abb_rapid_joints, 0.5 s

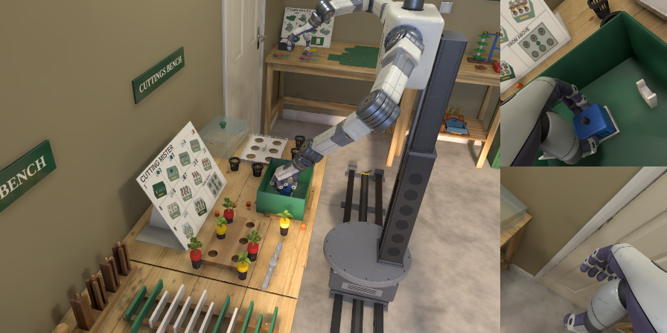R joints 98 75 -99 126 -120 66 -122, 500 -300 1185, 0 0 -100, 100 0 0, 65, tips 14 7 125, 21 87 125, 4 87 125, -12 88 122, -27 88 109. L joints 35 73 -88 99 13 -24 80, 407 397 847, -9 -6 -99, -100 -1 9, 35, tips 15 -23 124, 24 -72 125, 7 -73 125, -10 -42 56, -22 -42 51. Torso joints 881. Base. Camera 231 1672 1771, 21 -81 -54, -97 -26 2
T_ROB_R: MoveAbsJ [97.6,75.1,-98.6,125.6,-119.7,65.6,-122.3], vmax, fine, tool0;
T_ROB_R: g_MoveTo 65.1;
T_ROB_R: Set_thumb [14.5,7.0,124.8];
T_ROB_R: Set_index [21.0,86.9,125.2];
T_ROB_R: Set_middle [4.1,87.4,125.4];
T_ROB_R: Set_ring [-12.4,87.9,121.7];
T_ROB_R: Set_little [-27.3,88.3,109.5];
T_ROB_L: MoveAbsJ [34.9,73.0,-87.5,99.2,12.9,-24.4,80.0], vmax, fine, tool0;
T_ROB_L: g_MoveTo 34.9;
T_ROB_L: Set_thumb [14.9,-22.7,123.9];
T_ROB_L: Set_index [23.7,-72.4,125.0];
T_ROB_L: Set_middle [6.6,-72.7,125.1];
T_ROB_L: Set_ring [-10.1,-42.0,56.1];
T_ROB_L: Set_little [-21.9,-42.3,50.9];
Set_torso [880.7];
Set_base [0.0,0.0,0.0];

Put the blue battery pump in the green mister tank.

T_ROB_R: MoveAbsJ [97.7,75.2,-98.6,125.7,-119.7,65.6,-122.3], vmax, fine, tool0;
T_ROB_R: Set_thumb [14.6,6.7,124.8];
T_ROB_R: Set_middle [4.0,87.5,125.4];
T_ROB_R: Set_ring [-12.5,87.7,121.7];
T_ROB_R: Set_little [-27.7,90.0,109.4];
T_ROB_L: MoveAbsJ [28.7,72.1,-82.7,100.1,-0.2,-28.2,88.5], vmax, fine, tool0;
T_ROB_L: g_MoveTo 20.2;
T_ROB_L: Set_thumb [16.2,-40.8,119.6];
T_ROB_L: Set_index [22.8,-63.6,123.4];
T_ROB_L: Set_middle [6.3,-63.7,122.7];
T_ROB_L: Set_ring [-10.2,-42.2,56.0];
T_ROB_L: Set_little [-21.2,-41.5,51.5];
